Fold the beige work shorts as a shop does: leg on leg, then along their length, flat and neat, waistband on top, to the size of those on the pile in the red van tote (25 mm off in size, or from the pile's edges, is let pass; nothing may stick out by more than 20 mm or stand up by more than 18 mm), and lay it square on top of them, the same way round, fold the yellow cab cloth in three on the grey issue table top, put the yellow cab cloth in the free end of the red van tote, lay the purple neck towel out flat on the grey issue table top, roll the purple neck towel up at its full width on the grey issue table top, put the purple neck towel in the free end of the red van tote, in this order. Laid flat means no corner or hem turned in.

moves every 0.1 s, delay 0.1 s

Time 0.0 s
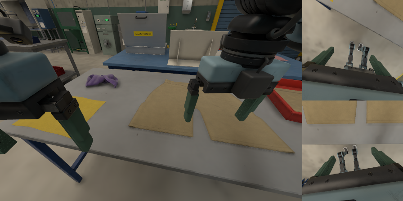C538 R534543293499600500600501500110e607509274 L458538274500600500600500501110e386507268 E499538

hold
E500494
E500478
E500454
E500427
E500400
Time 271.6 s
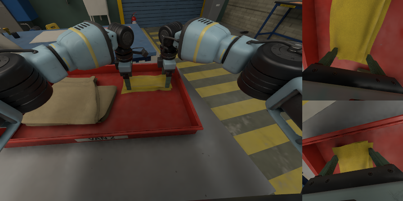C548 R519586366500600505506505400094e564531300 L472586361500600505505505400088e428534295 E497548

R499500498499500500466 L500499498500500500472
R496497486497500500500 L501497486497500500500
R492494473494500499500 L502495474494500499500e485494498
R491494468493501499500 L503495470492500499500
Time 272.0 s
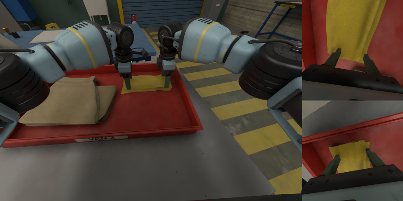C548 R518585362500600502506502400073e565531300 L472585357500600502505502400062e427534295 E497548

R491497469492501499500e505494499 L503496472492500500500
R493498473492500500500 L504499475492500500500
R494500476493500500500 L503500477492500499500
R494504478495500500500 L503504480
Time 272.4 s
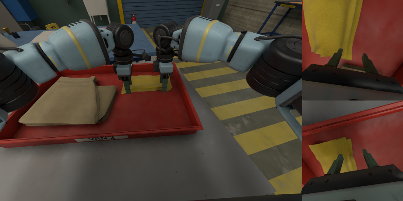C548 R514584349501600491505491401060e568529300 L473584346500600491505491401060e422532294 E497548

R495508482 L503508484498500500500
R497509490 L502509491
R499509497 L501509498
R500508500 L500509500
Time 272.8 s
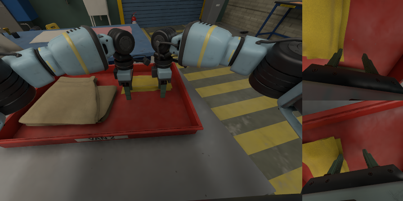C548 R512587343501599488505488401060e570530300 L474587340500599488505488401060e419535294 E497548

R500508500 L500508500
R500505500 L500504500
L500503500
hold
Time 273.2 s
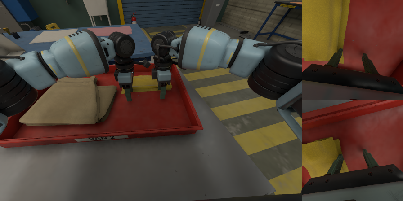C548 R512589343501599489505489401060e570531300 L474589340500599489505489401060e419536294 E497548

hold
R500494501 L500493502
R500486504 L500486505
R499487516 L499488517
R498495524 L498496526
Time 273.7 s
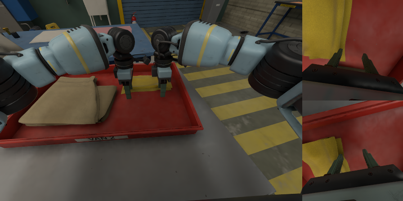C548 R512585345501599488505488401060e570530299 L474585342500599488505488401060e419535294 E497548

R498503519 L498503521
R500507507 L500507509e507499500
R501507501 L500507501
R500506499 L500505499
